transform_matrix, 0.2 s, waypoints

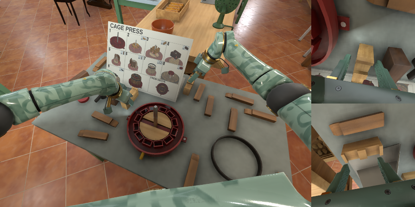R 614 -267 97, 19 29 -94, -83 56 0, 65. L 544 78 40, 28 -20 -94, 57 82 0, 56. Base. Camera 122 -10 593, 57 -8 -82, -13 -99 0
right matrix: -0.523 -0.831 0.189 0.614 -0.779 0.556 0.290 -0.267 -0.346 0.005 -0.938 0.097; gripper: 0.065
left matrix: -0.768 0.575 0.283 0.544 0.539 0.818 -0.200 0.078 -0.347 0.000 -0.938 0.040; gripper: 0.056
base: 0.000 0.000 0.000

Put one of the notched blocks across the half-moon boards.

right gripper: 0.064
left matrix: -0.767 0.575 0.285 0.545 0.539 0.818 -0.200 0.079 -0.348 0.000 -0.937 0.039
